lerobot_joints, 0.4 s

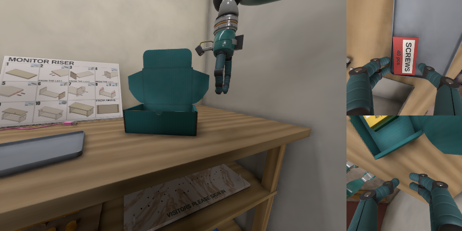R joints 123 63 -78 93 104 -94 90, 540 -165 136, 0 -1 -100, 84 -55 1, 21, tips 0 -19 145, 12 19 147, -12 18 146. L joints 136 117 -118 123 -84 77 -113, 378 431 37, 2 0 -100, -80 -60 -2, 60, tips 0 39 146, 12 -39 147, -12 -38 147. Torso joints 380. Base. Head -3 13. Camera 188 -4 136, 97 -5 -23, -5 -100 0
{"right_j1.pos": 122.5, "right_j2.pos": 63.2, "right_j3.pos": -78.4, "right_j4.pos": 93.0, "right_j5.pos": 104.0, "right_j6.pos": -94.0, "right_j7.pos": 90.4, "right_grip.pos": 16, "right_thumb_x.pos": 0.0, "right_thumb_y.pos": -19.3, "right_thumb_z.pos": 145.1, "right_index_x.pos": 11.5, "right_index_y.pos": 18.7, "right_index_z.pos": 146.5, "right_middle_x.pos": -11.5, "right_middle_y.pos": 18.4, "right_middle_z.pos": 146.3, "left_j1.pos": 136.2, "left_j2.pos": 116.9, "left_j3.pos": -118.0, "left_j4.pos": 122.9, "left_j5.pos": -84.4, "left_j6.pos": 76.7, "left_j7.pos": -112.9, "left_grip.pos": 48, "left_thumb_x.pos": 0.0, "left_thumb_y.pos": 38.7, "left_thumb_z.pos": 145.8, "left_index_x.pos": 11.5, "left_index_y.pos": -38.8, "left_index_z.pos": 146.9, "left_middle_x.pos": -11.5, "left_middle_y.pos": -38.1, "left_middle_z.pos": 146.7, "t1.pos": 380.3, "forward.pos": 0.0, "left.pos": 0.0, "turn_left.pos": 0.0, "pan.pos": -2.7, "tilt.pos": 13.1}

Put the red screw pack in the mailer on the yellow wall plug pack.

{"right_j1.pos": 122.5, "right_j2.pos": 63.1, "right_j3.pos": -78.4, "right_j4.pos": 92.8, "right_j5.pos": 104.0, "right_j6.pos": -94.0, "right_j7.pos": 90.4, "right_grip.pos": 16, "right_thumb_x.pos": 0.0, "right_thumb_y.pos": -19.6, "right_thumb_z.pos": 145.2, "right_index_x.pos": 11.5, "right_index_y.pos": 18.3, "right_index_z.pos": 146.7, "right_middle_x.pos": -11.5, "right_middle_y.pos": 18.3, "right_middle_z.pos": 146.3, "left_j1.pos": 134.4, "left_j2.pos": 115.9, "left_j3.pos": -119.1, "left_j4.pos": 122.8, "left_j5.pos": -85.4, "left_j6.pos": 73.8, "left_j7.pos": -111.6, "left_grip.pos": 40, "left_thumb_x.pos": 0.0, "left_thumb_y.pos": 35.1, "left_thumb_z.pos": 145.3, "left_index_x.pos": 11.5, "left_index_y.pos": -34.5, "left_index_z.pos": 146.5, "left_middle_x.pos": -11.5, "left_middle_y.pos": -34.5, "left_middle_z.pos": 146.1, "t1.pos": 380.3, "forward.pos": 0.0, "left.pos": -0.1, "turn_left.pos": 0.0, "pan.pos": -2.7, "tilt.pos": 13.1}
